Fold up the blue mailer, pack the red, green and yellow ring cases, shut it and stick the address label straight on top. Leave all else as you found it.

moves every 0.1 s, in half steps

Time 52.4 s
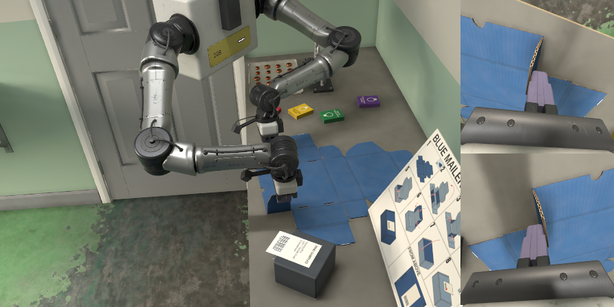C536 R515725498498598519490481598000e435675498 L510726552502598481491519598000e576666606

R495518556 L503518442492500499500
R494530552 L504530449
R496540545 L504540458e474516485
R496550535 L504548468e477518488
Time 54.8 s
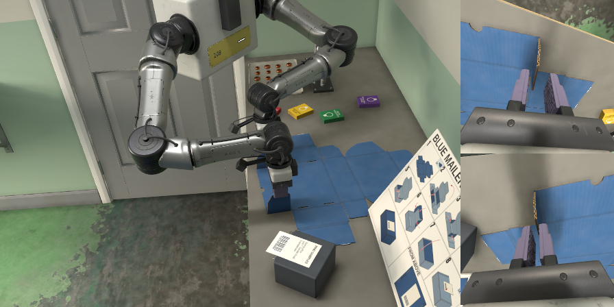C536 R513720498499600500490500600015e432673497 L508721552500600500490500600026e572663601

R497500500499500498500
hold
hold
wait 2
R500522500 L500522497
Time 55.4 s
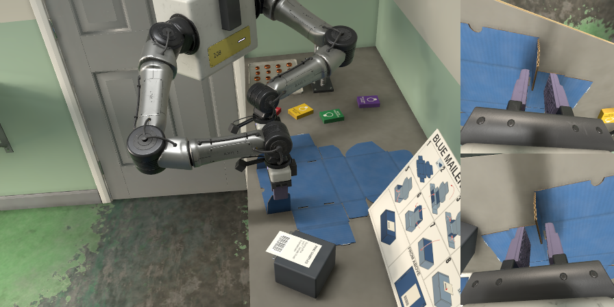C536 R513720498500600500490500600026e431673497 L507721552500600500490500600026e572663601

R500544503 L499542496500498500500
R498552507 L499550496
R499542508 L500540494
R500524503 L500524494
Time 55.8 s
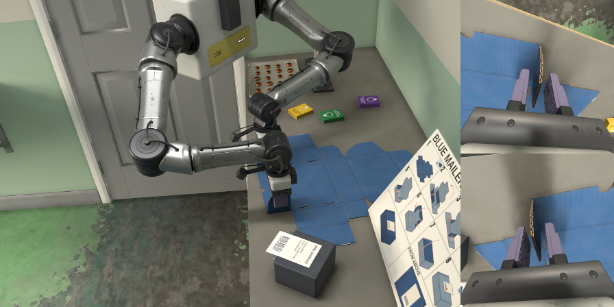C536 R513729499500600500490500600026e431676498 L507729551500600500489500599026e570668602

hold
hold
R500500500500500500474 L500500500500500500474
hold
hold
